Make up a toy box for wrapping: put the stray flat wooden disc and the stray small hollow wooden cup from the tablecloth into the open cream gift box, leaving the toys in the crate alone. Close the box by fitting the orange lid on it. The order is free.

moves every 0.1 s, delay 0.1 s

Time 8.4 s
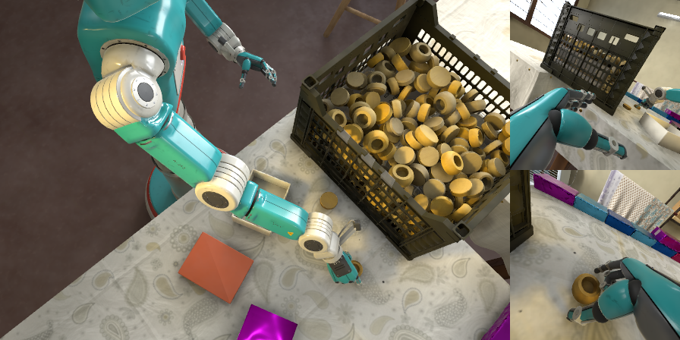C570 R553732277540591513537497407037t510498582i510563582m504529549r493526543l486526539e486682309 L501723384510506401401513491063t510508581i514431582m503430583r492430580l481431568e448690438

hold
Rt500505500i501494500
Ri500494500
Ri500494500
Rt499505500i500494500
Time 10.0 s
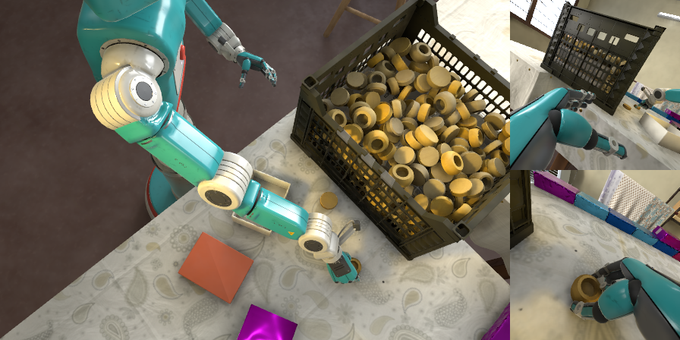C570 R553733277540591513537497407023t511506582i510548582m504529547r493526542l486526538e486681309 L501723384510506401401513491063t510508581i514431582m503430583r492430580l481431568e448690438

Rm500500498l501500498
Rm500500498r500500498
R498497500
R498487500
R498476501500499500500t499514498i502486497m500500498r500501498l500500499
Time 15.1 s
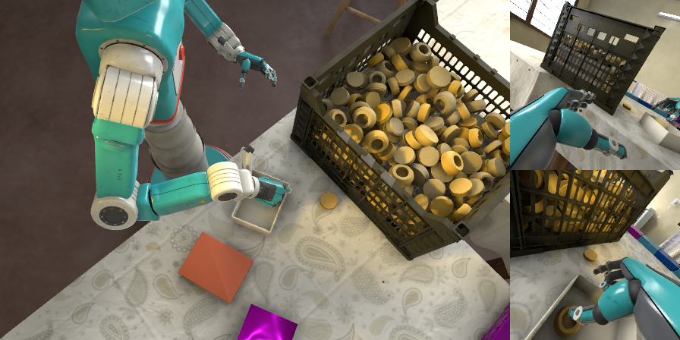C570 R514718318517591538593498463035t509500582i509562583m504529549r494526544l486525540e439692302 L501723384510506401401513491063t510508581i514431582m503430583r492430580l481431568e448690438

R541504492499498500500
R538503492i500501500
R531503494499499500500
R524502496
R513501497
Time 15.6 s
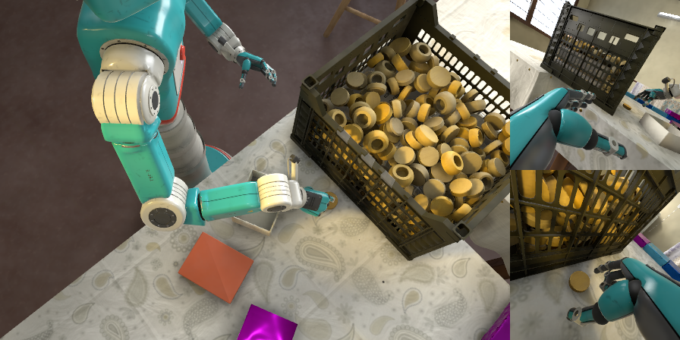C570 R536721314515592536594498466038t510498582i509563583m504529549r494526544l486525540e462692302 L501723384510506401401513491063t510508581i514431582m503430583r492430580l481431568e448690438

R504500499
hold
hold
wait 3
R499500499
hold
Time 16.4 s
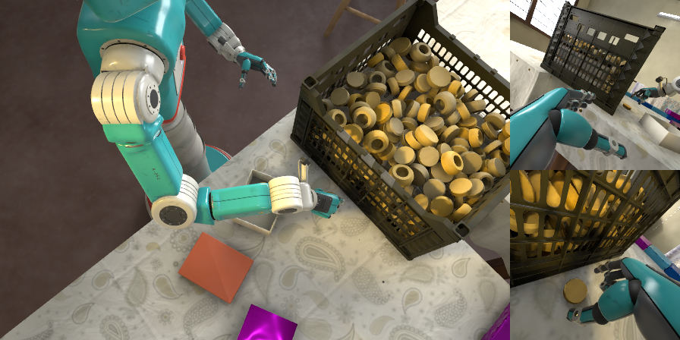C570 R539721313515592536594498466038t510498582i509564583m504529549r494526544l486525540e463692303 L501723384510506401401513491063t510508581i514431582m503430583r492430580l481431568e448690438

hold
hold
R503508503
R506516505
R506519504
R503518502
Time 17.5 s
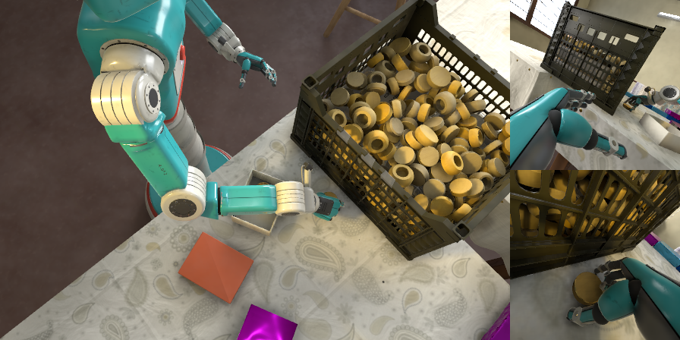C570 R542733315515592536594498466038t510498582i509564583m504529549r494526544l486525540e466693307 L501723384510506401401513491063t510508581i514431582m503430583r492430580l481431568e448690438

Rt500507500i501495500
hold
Rt500507500i500496500
Rt500506500i500495500
Ri500495500
Rt500505500i500495500
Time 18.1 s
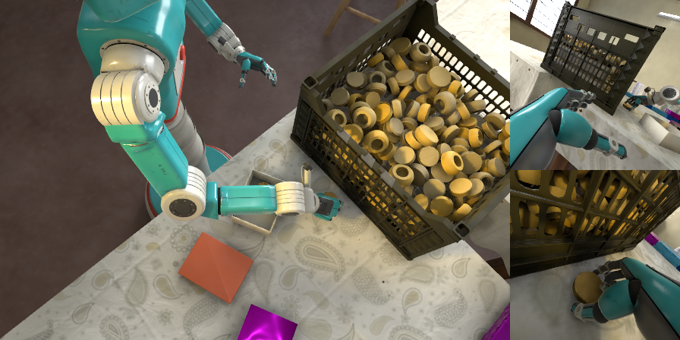C570 R542733315515592536594498466027t510506582i510558583m504529549r494526544l486525540e466693307 L501723384510506401401513491063t510508581i514431582m503430583r492430580l481431568e448690438

Rt500504500i500495500
Rt500505500
Rt500511499i501488499m500500499r500500499l501500499
Rt501518497i502482497m500500498r500500498l501500498
Rt501518496
Rt502520496i502481496m500500498r500500498
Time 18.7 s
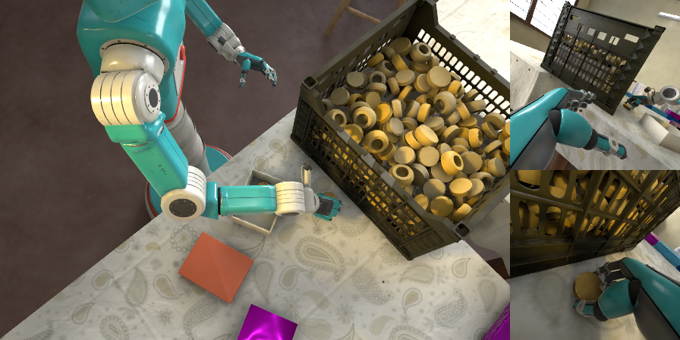C570 R542733315515592536594498466021t510510582i511553583m504529547r494526542l486525538e466693307 L501723384510506401401513491063t510508581i514431582m503430583r492430580l481431568e448690438

Rm500500498r500500498l500500498
Rm500500498
Rt502519495m500500498r500500498
R499497500
R499487500m500500498r500500498l500500498
R498476500
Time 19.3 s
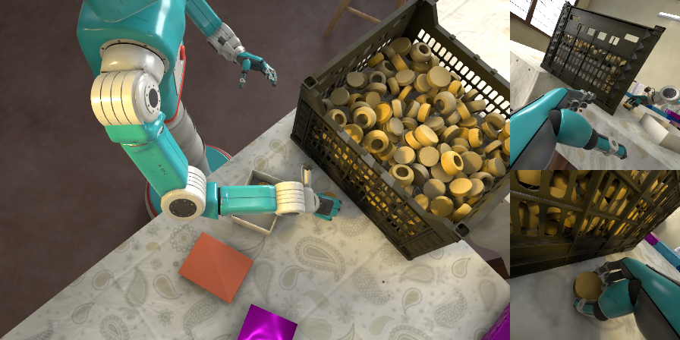C570 R542732315515592536594498466021t510510582i511553583m504529544r494526540l486525536e466693307 L501723384510506401401513491063t510508581i514431582m503430583r492430580l481431568e448690438

R493467500499499500500
R485465499498498500500m500500498r499501499l500501500
R470476497495495501500
R457491495492493502500
R450499495491492503500
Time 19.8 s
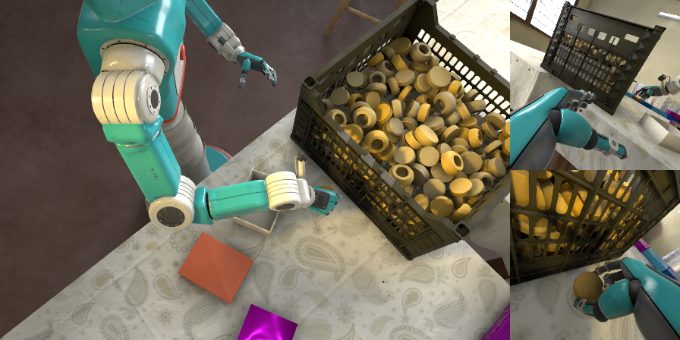C570 R533718313513594531596497471021t510510582i511553583m504529541r493527538l486526535e456691299 L501723384510506401401513491063t510508581i514431582m503430583r492430580l481431568e448690438

R449501495491492503500
R450501495491493502500
R454501495491493502500
R462501496493494502500
R471500498495495502500
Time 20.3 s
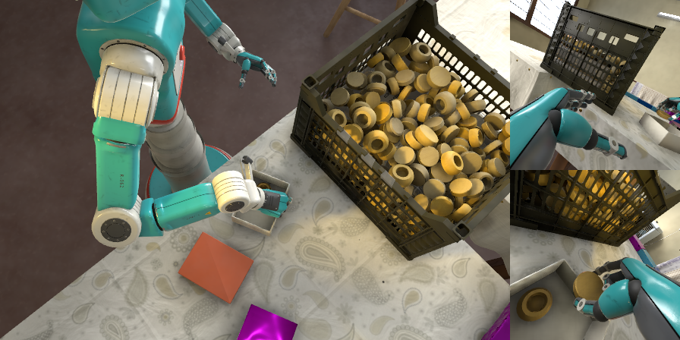C570 R509718310506598518599497483021t510510582i511553583m504529541r493527538l486526535e437684293 L501723384510506401401513491063t510508581i514431582m503430583r492430580l481431568e448690438

R484500499
Rt503519496m500501500r500501499l500501499
hold
hold
R498508501
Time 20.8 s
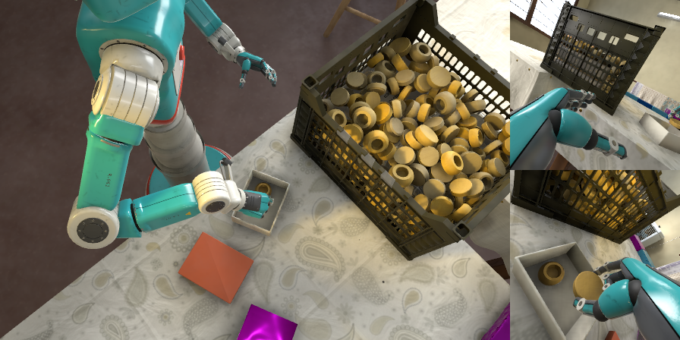C570 R502719309504599514599498488021t511510582i511553583m504530541r493528537l486527534e431681292 L501723384510506401401513491063t510508581i514431582m503430583r492430580l481431568e448690438

R498517501
R499521500
R499520500
R499518500
R499515500t501514497i500485497r500501500
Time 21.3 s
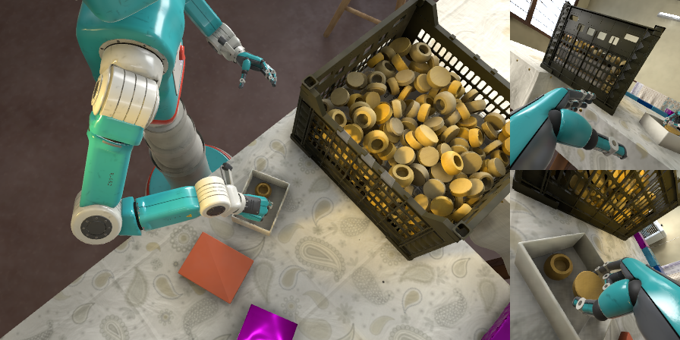C570 R501727309504599514599498488021t512510582i511553583m504530541r493528537l486527534e431683294 L501723384510506401401513491063t510508581i514431582m503430583r492430580l481431568e448690438

R499509500t500505500i500495500r500501500
Rt500499500i501501500r500499500
Rt500497500i501503500r500499500
Rt500496500i501505500
Rt499491500i499508500m500499503r500500502l500499502
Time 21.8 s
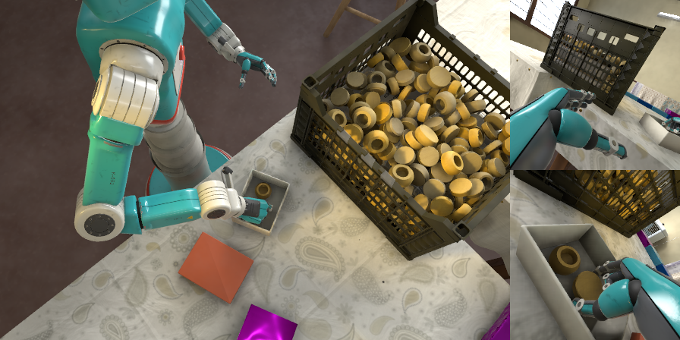C570 R501731309504599514599498488024t512508582i511555583m504530541r493527537l486527534e431685296 L501723384510506401401513491063t510508581i514431582m503430583r492430580l481431568e448690438

Rt499493500i499504500m500499505
Rt499496500m500499506r500499505l500499504
Rm500500504
Rt499501500m500500503r500500502
Rr500500501l501500502
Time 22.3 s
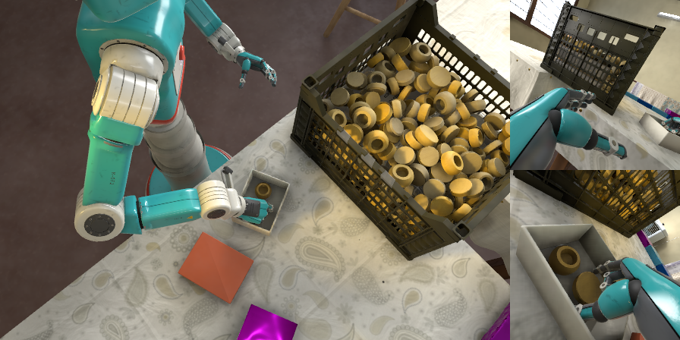C570 R501731309504599514599498488034t510501582i510561583m504529548r493527542l485526538e431685296 L501723384510506401401513491063t510508581i514431582m503430583r492430580l481431568e448690438

Rr500500502
Rr500500501
R499498501r500500501
R499492501
R499485500
R500478500
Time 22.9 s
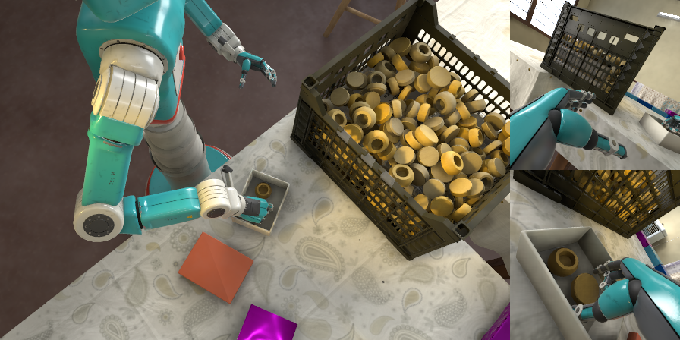C570 R501729309504599514599498488033t510501582i510561583m504529549r493526543l486526539e431684296 L501723384510506401401513491063t510508581i514431582m503430583r492430580l481431568e448690438

R500475500
R499477500e501490490
R499482500
R499490500
R499496500
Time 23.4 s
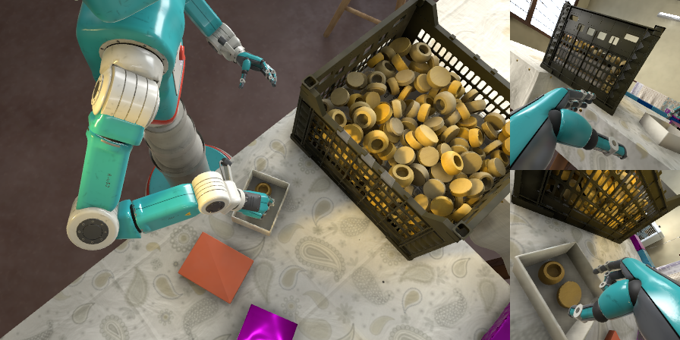C570 R502718309504599514599498488033t510501582i510561583m504529549r493526544l486526539e431680291 L501723384510506401401513491063t510508581i514431582m503430583r492430580l481431568e448690438

hold
hold
R496500491496499501500t500498500i500501500
R493500480491497503500t500496500i500503500
R489500470488496504500
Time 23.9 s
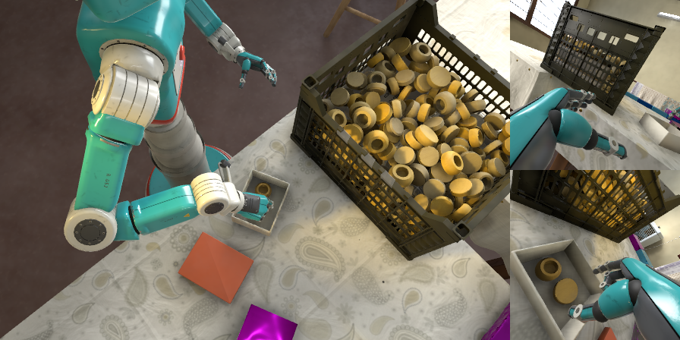C570 R501718306502599510599499489034t510500582i510561583m504529549r493526544l486526539e431679290 L501723384510506401401513491063t510508581i514431582m503430583r492430580l481431568e448690438

R487500464486495504500t500496500i500504500
R485500462484495505500
R485500461484495505500t500496499i500504499
R486500462484495505500
R487500464485495505500t500497499i500503499
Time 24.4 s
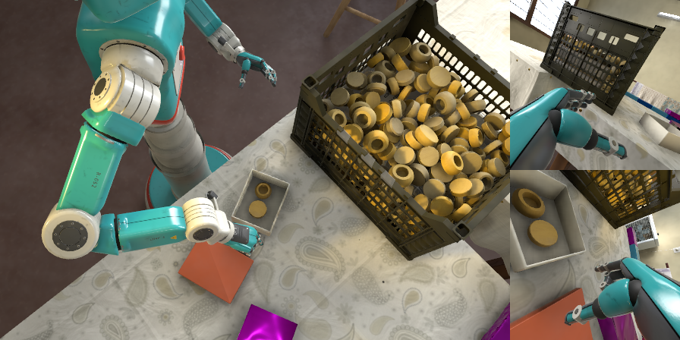C570 R494718286494598483600505497043t510495582i510567583m504529549r493526544l486526539e427669286 L501723384510506401401513491063t510508581i514431582m503430583r492430580l481431568e448690438

R488500469487496505500e495498502
R490500476490497504500e495504505
R494500487494498502500
hold
hold
